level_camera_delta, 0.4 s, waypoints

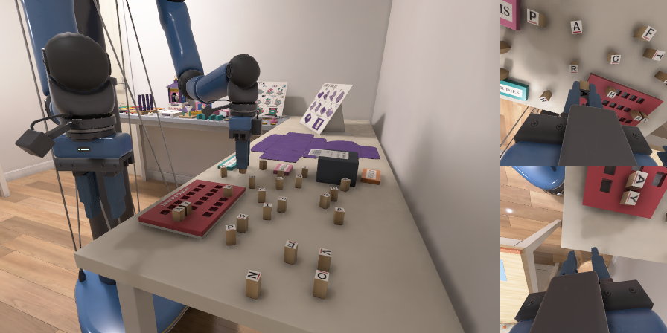R -235 207 380, 0 100 0, 100 0 1, 30. L -15 209 639, 0 100 1, -16 1 -99, 17. Base. Camera 289, 1 32 95, 100 -2 0

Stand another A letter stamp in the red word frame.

R500500500500499500500 L478500450499414500483 B500500500
